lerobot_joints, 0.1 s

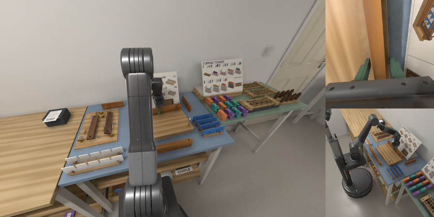R joints 11 45 74 0 61 -103, 596 -169 917, 0 0 -100, 100 4 0, 43. Torso joints 437. Base. Camera -85 -23 1491, 76 -20 -62, -26 -97 0
{"j1.pos": 10.8, "j2.pos": 44.5, "j3.pos": 74.5, "j4.pos": 0.0, "j5.pos": 60.8, "j6.pos": -103.0, "grip.pos": 39, "t1.pos": 437.3, "forward.pos": 0.0, "left.pos": 0.0, "turn_left.pos": 0.0}

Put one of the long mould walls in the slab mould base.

{"j1.pos": 10.8, "j2.pos": 44.5, "j3.pos": 74.5, "j4.pos": 0.0, "j5.pos": 60.8, "j6.pos": -102.9, "grip.pos": 45, "t1.pos": 437.3, "forward.pos": 0.0, "left.pos": -0.1, "turn_left.pos": 0.0}
